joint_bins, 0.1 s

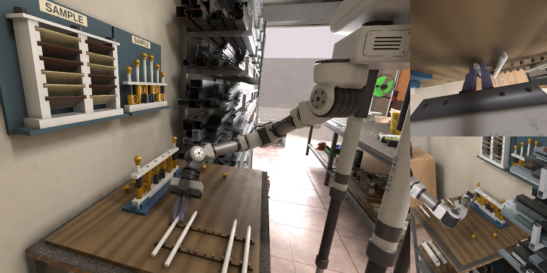R joints 63 60 -105 106 92 -54 -53, 670 151 32, 1 71 -71, -100 1 0, 11. Torso joints 644. Base. Camera 448 700 447, 24 -94 -24, -96 -26 4

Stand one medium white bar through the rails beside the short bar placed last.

128 128 129 129 128 128 129 1 128 128 128 128
